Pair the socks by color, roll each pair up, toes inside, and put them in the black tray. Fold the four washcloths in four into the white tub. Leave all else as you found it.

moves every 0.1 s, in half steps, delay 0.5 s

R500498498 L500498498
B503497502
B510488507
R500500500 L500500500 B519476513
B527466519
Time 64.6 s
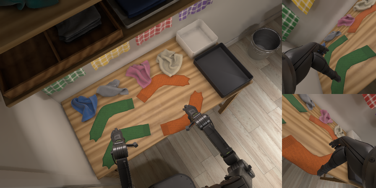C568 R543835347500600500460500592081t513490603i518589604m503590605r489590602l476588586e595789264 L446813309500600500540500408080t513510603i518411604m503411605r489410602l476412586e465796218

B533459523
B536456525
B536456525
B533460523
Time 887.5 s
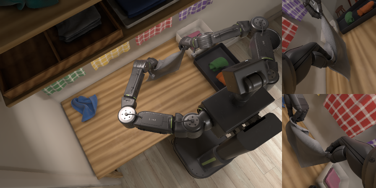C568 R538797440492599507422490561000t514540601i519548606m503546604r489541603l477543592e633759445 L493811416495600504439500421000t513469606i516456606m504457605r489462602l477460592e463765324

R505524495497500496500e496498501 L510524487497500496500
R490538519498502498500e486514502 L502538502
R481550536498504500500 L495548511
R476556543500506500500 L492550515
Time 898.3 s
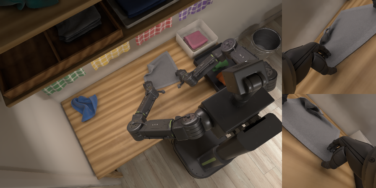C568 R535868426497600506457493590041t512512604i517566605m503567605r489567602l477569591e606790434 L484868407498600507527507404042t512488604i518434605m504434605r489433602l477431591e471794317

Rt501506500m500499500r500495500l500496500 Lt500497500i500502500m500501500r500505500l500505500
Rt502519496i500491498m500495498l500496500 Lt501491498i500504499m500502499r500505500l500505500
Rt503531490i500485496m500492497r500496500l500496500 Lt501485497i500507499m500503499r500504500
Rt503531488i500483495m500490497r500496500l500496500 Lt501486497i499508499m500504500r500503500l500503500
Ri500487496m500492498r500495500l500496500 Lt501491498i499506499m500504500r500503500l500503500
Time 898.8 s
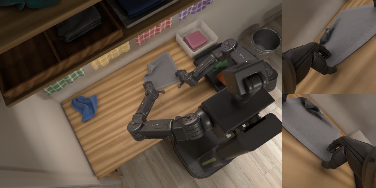C568 R535868426497600506457493590038t512513604i517563605m504564605r489563602l477564591e606790434 L484868407498600506527507404036t512485605i518437605m504437605r489437602l477436592e471794317

Rt502513494i499488496m500493499r500495500l500495500 Lt500494499i500506499m500504500r500504500l500504500
Ri499487497r500496500l501496500 Lt500496499m500504499r500504500
Rt502515493i499486496m500494499r500497500l501496500 Lt500496499i500504499r500503500l500503500
Rt502516492i500485495m500494499r500497500l500497500 Lt500496499i500504499m500503500r500503500l500503500
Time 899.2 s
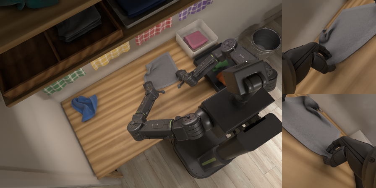C568 R535869426497600506457493590013t514531601i517555604m504558603r489558602l476559591e606790433 L484868407498600506527507404023t513476603i518442605m504440604r489442602l477441592e471794317

Rt502517491i500484494m500493498r500497500l500497500 Lm500503500
Rt502518491i499483494m500493498r500497500l500497500 Lt500496499i500504499r500502500
Rm501493498 Lt500496499i500505499m500503499r500502500l500502500
Rm501493498r500498500l500498500
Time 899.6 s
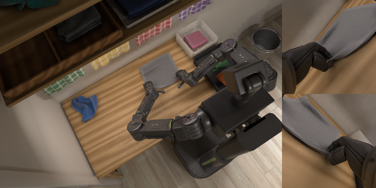C568 R535869426497600507457493590002t514538599i517553604m503552603r489552602l477554592e606790433 L484868407498600507527507404008t514467601i518448604m504445604r489447602l476445592e471794317

Rt502519490i500482494m501492498r500498500l500498500 Lt500495499m500503500
Ri500481493m500492497 Lr500501500
R504498500t502520489r500498500 L502496500i499506499m500503500l501501500
R502490498498496500500t501521488i497481492m500492496l500498500 L502488500t500494498m500504499r500502500l501502500
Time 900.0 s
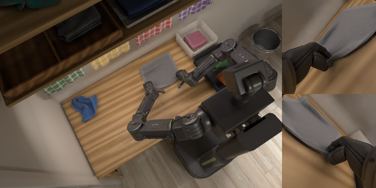C568 R535869426497600507457493590001t515538600i518552604m503550604r489548602l477550592e606790433 L484868407498600506527507404005t514466601i518449604m504447604r489450602l476448592e471794317

R502478498498494500500t501522488 L502476498i500507498
R502466498500490500500r500499500 L502462498t500493498i500507498m500504499r500502500l500502500
R504458500500490500500m501492497 L502456498e488474499
R502458498500488500500 L502456498
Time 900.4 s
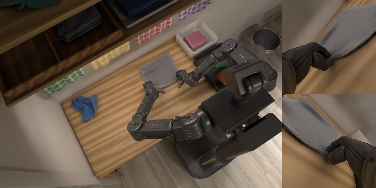C568 R535868426497600507457492590001t515537601i519552605m504549604r489546602l477548592e606790434 L484868407498600507527507404004t514465602i518449604m504448605r489451603l476450592e471794317

R502462500500490500500 L502462500t500492497i499508497m500504498r500502500l500501500
R502470500500492500500i504480492 L500470500
R502480500 L500480498m500504499l500501500
Ri501479492r500499500
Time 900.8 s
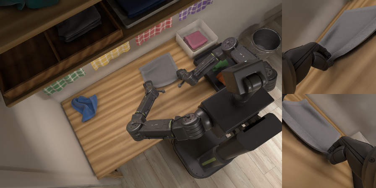C568 R535866426497600506454493588000t514538601i513552605m503548604r489545602l477546592e607788435 L484865407498600507527507404003t514466602i518450605m504450605r489453603l477452592e471792316

R502496498t499522488m500492496l500499500
hold
Rr500499500l500499500
Rt498523487m501492497l500499500
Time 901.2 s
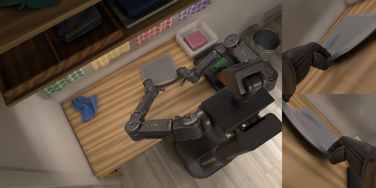C568 R535859426496600506448493585000t515538601i516552605m503548605r489544602l477546592e609784437 L484858407498600506527507404003t514465602i517450605m503450605r489455603l477453592e469788315

R504490500500498500500i494479492r500499500 L506490499
R508474501500496500500i494479491 L510474497t500491497
R512452501498494500500t500524486i497477490m501493496r500499500l500499500e514464516 L517452496498498500500
R516434500498490498500e520450521 L521432493l500501500
R518420500498490498500e526444521 L526420489498496500500i500509498
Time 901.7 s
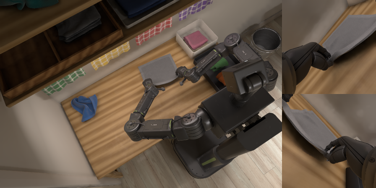C568 R535858426496600506448493585000t519538601i523551606m503546604r489543602l477545592e609783437 L484857407498600506527507404002t514465602i517450605m503451605r489455603l477454592e468788315

R520414498498488498500e522428521 L530416486m500504498
R520414498496488498500e518418518 L530414484496498498500r500501500
R521414497496488498500e522412517 L530414484496498498500t500490496i500509497m500505498l500501500
R521416497496488498500e517408510 L531414482496498500500
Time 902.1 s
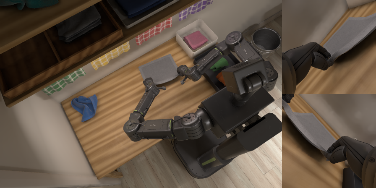C568 R536853426496600505446494584000t517539601i515552606m504545604r489542602l476544592e611781439 L486852407498600506528506404002t514465603i517450605m503451605r489455603l477454592e468787314

R521416495498490498500e519412506 L531416480496496500500e494478501
R521416493498492498500e524422503 L531416478i500509497e492468503
R521416491498494498500e524418499 L531416476496498500500r500501500
R522416489496494498500e521418493 L529416475496498500500
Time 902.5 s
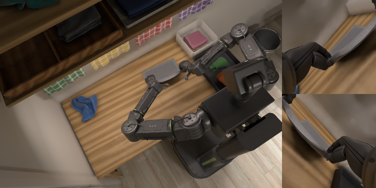C568 R539838426497600504440495580000t518539601i515552606m504545604r489542602l476543592e615769443 L490838405499600505529505405002t514466603i517450606m503451605r489456603l477455592e466781313

R524418487496494498500e524424489 L532418472496498500500
R524422485 L532422472496498498500e493454509
R522428483498494498500m500493496e530444490 L530428471e491444509
R520438484e522444487 L525438475498498500500e493442507
